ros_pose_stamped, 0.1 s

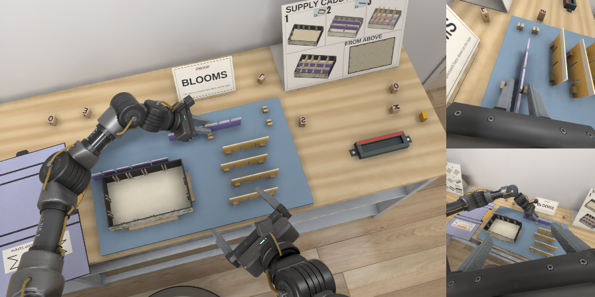R 395 -94 1260, 52 65 -55, 84 -50 20, 110. L 725 102 867, 37 -61 -71, -86 -52 0, 26. Base. Camera 209 -121 2072, 35 11 -93, 29 -96 -1
right_pose: {position: {x: 0.3946, y: -0.0938, z: 1.2598}, orientation: {x: -0.742, y: -0.475, z: -0.448, w: 0.152}}
right_gripper: {position: 0.1100}
left_pose: {position: {x: 0.7249, y: 0.1019, z: 0.8667}, orientation: {x: 0.804, y: -0.454, z: 0.334, w: 0.188}}
left_gripper: {position: 0.0258}
base: {forward: 0.0000, left: 0.0000, turn_left: 0.000}

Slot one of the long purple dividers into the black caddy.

right_pose: {position: {x: 0.3946, y: -0.0937, z: 1.2598}, orientation: {x: -0.742, y: -0.475, z: -0.448, w: 0.152}}
left_pose: {position: {x: 0.7248, y: 0.1020, z: 0.8667}, orientation: {x: 0.805, y: -0.454, z: 0.333, w: 0.188}}
left_gripper: {position: 0.0000}
